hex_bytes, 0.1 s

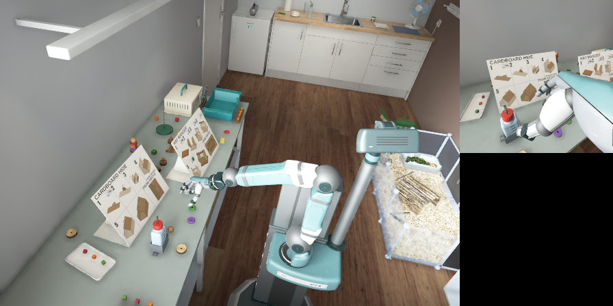R -109 996 990, -55 77 -33, -52 0 86, 48, tips 15 4 125, 16 89 125, 6 44 75. Base. Camera 2074, 5 60 80, 100 -8 0

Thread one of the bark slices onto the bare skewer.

80080080080080080081D800800800800800800800800800800800804
